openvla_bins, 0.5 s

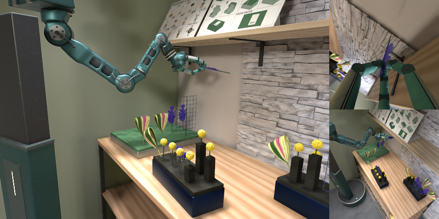R 189 -215 1113, 97 20 10, 22 -97 -13, 2, tips 0 -11 153, 7 4 152, -7 4 153. Base. Camera 489, 1 -98 -21

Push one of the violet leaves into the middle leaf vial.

134 144 85 180 175 145 0 128 128 128 128 128 128 128 128 128 128 128 128
